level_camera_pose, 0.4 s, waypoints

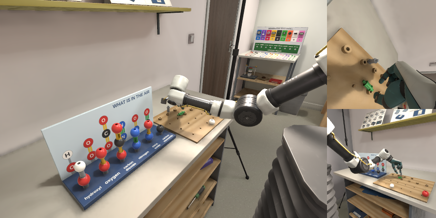R 87 443 886, 43 87 25, -51 0 86, 13, tips 15 25 124, 16 64 124, 6 43 74, -10 40 65, -22 39 59. Base. Camera 520, -1 46 89, 100 2 0
R522611471543587525449500586013t500500500i500500500m500500500r500500500l500500500 B500500500

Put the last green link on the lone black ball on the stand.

R523613473550582527454500589016t500500501i499504501m500500501r499500500l501501500
